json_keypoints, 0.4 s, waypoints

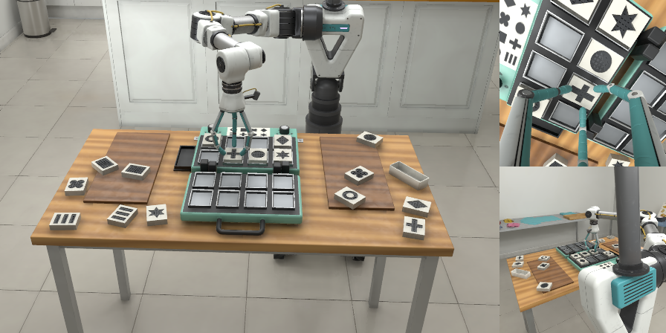R 712 -352 76, 1 0 -100, 100 -2 1, 51, tips 0 -32 199, 27 16 199, -28 16 199. Base. Camera 2240 -232 976, -85 -4 -53, -5 100 0
{"arm": {"points": [710.8, -352.6, 196.5, 676.1, -351.6, 76.2, 747.3, -352.7, 76.7], "thumb": [0.0, -32.2, 199.0], "index": [27.4, 16.2, 199.4], "middle": [-27.6, 16.2, 199.1]}, "base": [0.0, 0.0, 0.000]}

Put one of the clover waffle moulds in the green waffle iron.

{"arm": {"points": [710.3, -352.5, 211.1, 675.5, -351.6, 90.8, 747.0, -352.7, 91.4], "thumb": [0.0, -32.3, 199.0], "index": [27.7, 16.4, 199.5], "middle": [-27.9, 16.5, 199.2]}, "base": [-0.1, 0.0, 0.000]}
